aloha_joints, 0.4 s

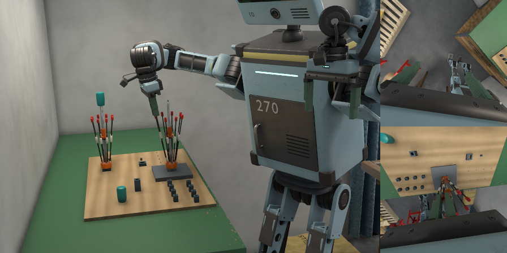R joints 133 77 -112 119 -71 102 -115, 317 -387 265, -18 3 -98, -38 -93 4, 8. L joints 130 69 -86 120 116 -111 56, 322 334 377, 0 0 -100, 0 -100 0, 110. Torso joints 506. Base. Camera 1262 924 625, -62 -74 -25, -76 65 -4
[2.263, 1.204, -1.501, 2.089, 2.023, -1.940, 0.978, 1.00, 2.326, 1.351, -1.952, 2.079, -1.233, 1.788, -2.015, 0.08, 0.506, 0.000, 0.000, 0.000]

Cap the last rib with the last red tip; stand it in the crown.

[2.263, 1.204, -1.501, 2.090, 2.023, -1.939, 0.978, 1.00, 2.305, 1.362, -1.959, 2.092, -1.254, 1.769, -2.016, 0.00, 0.506, 0.000, 0.000, 0.000]
